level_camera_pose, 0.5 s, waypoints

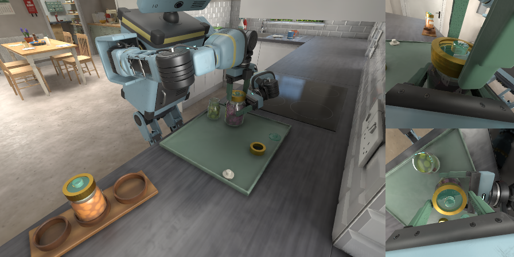R 182 328 720, 0 100 2, 81 -1 58, 86. L 167 395 715, -88 26 -39, -41 0 91, 83. Base. Camera 1381, -1 57 82, 100 2 0
R545582430500600502581499558086 L542599429412526461459500591083 B500500500

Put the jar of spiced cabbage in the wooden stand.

R545582430500600501490499600086 L542599429412527461459499591073
